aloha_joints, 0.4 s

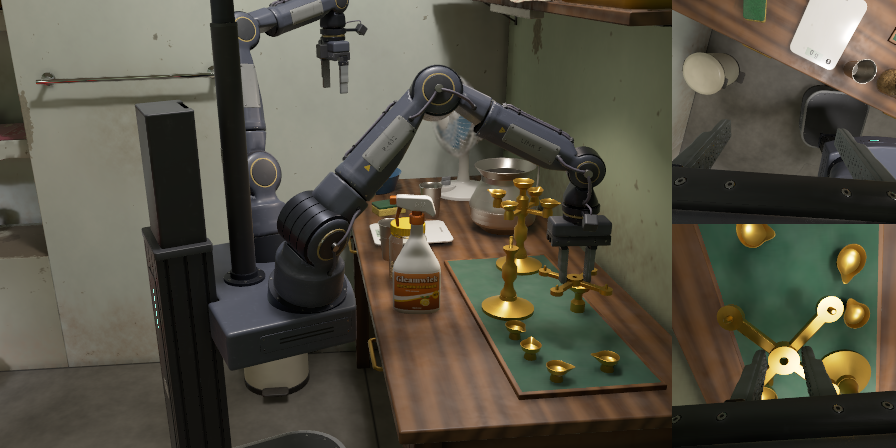R joints -15 49 -54 74 22 63 82, 545 -368 140, 0 0 -100, -91 42 0, 36. L joints 13 3 0 69 -20 102 -18, 371 416 430, 0 0 -100, 0 -100 0, 110. Torso joints 463. Base. Camera -373 -1369 727, 36 87 -34, 92 -39 -3
[0.223, 0.058, -0.004, 1.209, -0.348, 1.780, -0.315, 1.00, -0.253, 0.859, -0.938, 1.295, 0.381, 1.106, 1.436, 0.33, 0.463, 0.000, 0.000, 0.000]

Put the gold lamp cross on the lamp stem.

[0.223, 0.058, -0.004, 1.210, -0.347, 1.779, -0.316, 1.00, -0.511, 0.749, -1.075, 1.347, 0.335, 1.244, 1.665, 0.00, 0.463, 0.000, 0.000, 0.000]
